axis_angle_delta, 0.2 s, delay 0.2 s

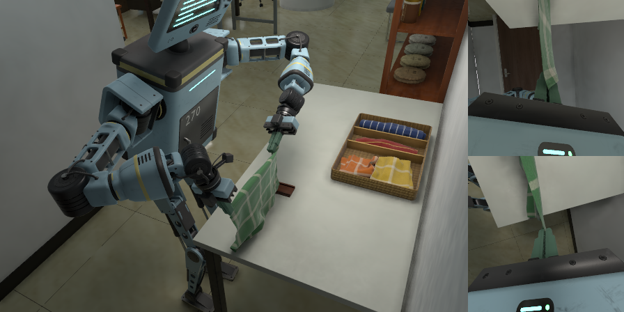R 385 -335 1052, 23 24 -94, 97 -4 22, 2. L 384 -20 1055, 1 -90 -43, 96 -12 27, 2. Base. Camera 811 -992 1825, -41 69 -60, 88 47 -7

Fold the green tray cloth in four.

right position: 2.9 0.0 -3.2; rotation: -0.68 0.72 0.11 1.2; gripper: 0.0
left position: 2.8 0.2 -3.6; rotation: 0.74 -0.67 -0.01 1.0; gripper: 0.0
base: 0.0 0.0 0.0
